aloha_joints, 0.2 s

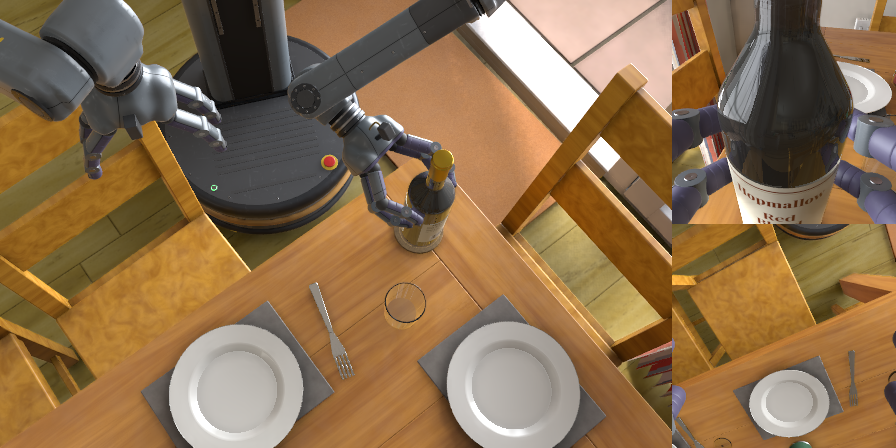R joints 138 50 -116 100 -59 98 135, 511 -161 388, 0 0 -100, 0 100 0, 151, tips 22 -87 176, 22 87 176, -22 87 176, -22 -87 176. L joints 109 41 -125 127 -151 103 34, 601 239 148, 77 54 -34, 58 -82 0, 69, tips 22 44 176, 22 -44 175, -22 -45 175, -22 45 175. Torso joints 603. Camera 989 -24 1282, -32 8 -94, 24 97 1
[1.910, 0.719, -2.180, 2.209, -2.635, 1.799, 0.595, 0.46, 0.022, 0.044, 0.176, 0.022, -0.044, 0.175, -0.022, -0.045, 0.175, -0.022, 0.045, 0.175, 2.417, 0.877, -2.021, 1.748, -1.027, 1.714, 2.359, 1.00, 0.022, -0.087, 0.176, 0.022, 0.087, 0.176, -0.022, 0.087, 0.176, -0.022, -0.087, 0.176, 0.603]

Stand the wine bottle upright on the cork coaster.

[1.902, 0.713, -2.181, 2.206, -2.639, 1.801, 0.602, 0.36, 0.022, 0.010, 0.166, 0.022, 0.005, 0.159, -0.022, 0.004, 0.159, -0.022, -0.003, 0.159, 2.416, 0.878, -2.021, 1.749, -1.028, 1.713, 2.359, 1.00, 0.022, -0.087, 0.176, 0.022, 0.087, 0.176, -0.022, 0.087, 0.176, -0.022, -0.087, 0.176, 0.603]
